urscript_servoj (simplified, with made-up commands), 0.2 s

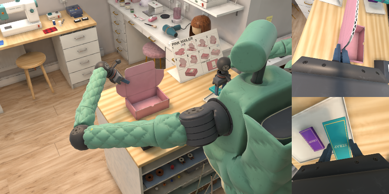R joints 85 68 -106 130 75 -75 -122, 556 -316 100, 0 0 -100, -11 99 0, 53. L joints 60 47 -60 90 107 -71 -58, 847 196 195, -1 -70 -71, -100 1 1, 2. Torso joints 749. Base. Camera -519 751 1251, 70 -35 -63, -48 -88 -4
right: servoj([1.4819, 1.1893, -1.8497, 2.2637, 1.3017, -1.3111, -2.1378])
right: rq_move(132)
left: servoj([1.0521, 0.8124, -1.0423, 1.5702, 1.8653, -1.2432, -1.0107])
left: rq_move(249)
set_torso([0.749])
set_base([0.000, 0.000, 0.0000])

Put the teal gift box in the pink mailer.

right: servoj([1.4995, 1.0942, -1.8254, 2.2424, 1.3314, -1.3452, -1.9055])
right: rq_move(154)
left: servoj([1.0540, 0.8122, -1.0421, 1.5697, 1.8663, -1.2457, -1.0106])
left: rq_move(255)
set_torso([0.747])
set_base([0.000, 0.000, -0.0003])
